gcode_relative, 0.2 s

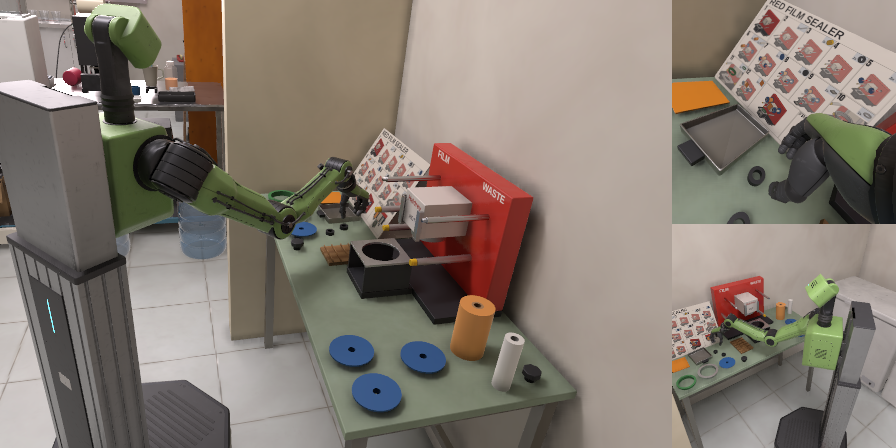R 734 -200 71, 6 14 -99, 95 -31 1, 43, tips 15 18 124, 23 76 126, 6 76 125, -10 40 66. Base. Camera -576 -957 775, 76 47 -44, 56 -83 8

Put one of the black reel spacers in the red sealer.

G91 G1 X4.0 Y13.6 Z-18.8 A0.9 B0.0 C0.7 S43.3
